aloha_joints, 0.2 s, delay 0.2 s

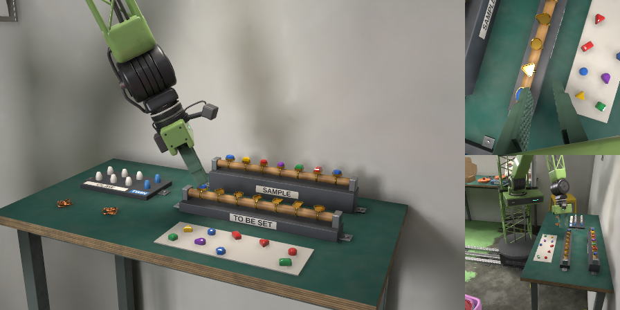R joints -10 38 118 88 -6 100, 840 114 80, 42 -3 -91, 1 -100 4, 28. Torso joints 581. Camera 816 -831 432, 8 95 -30, 100 -9 0
[-0.177, 0.656, 2.063, 1.534, -0.105, 1.749, 0.27, 0.581]

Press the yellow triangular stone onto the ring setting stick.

[-0.092, 0.662, 2.080, 1.598, 0.083, 1.352, 0.27, 0.581]
